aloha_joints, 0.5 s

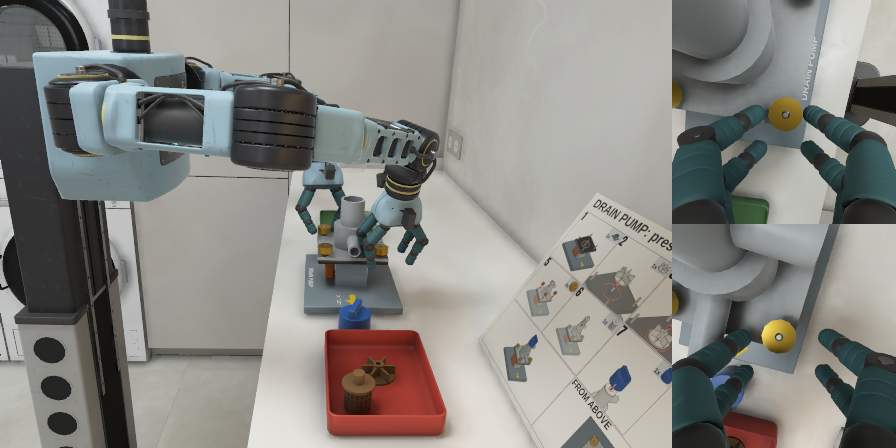R joints 93 30 -102 84 107 -70 33, 512 -70 103, -8 25 -96, 96 29 0, 57, tips 19 -36 131, 19 38 131, -19 38 131, -19 -38 131. L joints 83 47 -92 122 84 -72 84, 395 73 103, 4 -25 -97, -99 -16 0, 32, tips 18 24 132, 19 -24 131, -19 -24 131, -19 24 131. Torso joints 804. Base. Camera 377 -920 463, 4 94 -34, 100 -3 4
[1.454, 0.812, -1.605, 2.128, 1.463, -1.254, 1.474, 0.28, 0.018, 0.024, 0.132, 0.019, -0.024, 0.131, -0.019, -0.024, 0.131, -0.019, 0.024, 0.131, 1.626, 0.525, -1.788, 1.470, 1.860, -1.230, 0.580, 0.51, 0.019, -0.036, 0.131, 0.019, 0.038, 0.131, -0.019, 0.038, 0.131, -0.019, -0.038, 0.131, 0.804, 0.000, 0.000, 0.000]

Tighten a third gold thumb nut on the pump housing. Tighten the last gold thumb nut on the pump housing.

[1.494, 0.868, -1.563, 2.080, 1.587, -1.340, 1.193, 0.29, 0.018, 0.024, 0.132, 0.019, -0.024, 0.131, -0.019, -0.024, 0.131, -0.019, 0.024, 0.131, 1.693, 0.538, -1.738, 1.490, 1.897, -1.328, 0.563, 0.63, 0.019, -0.049, 0.130, 0.019, 0.038, 0.131, -0.019, 0.038, 0.131, -0.019, -0.037, 0.131, 0.804, 0.000, 0.000, 0.000]
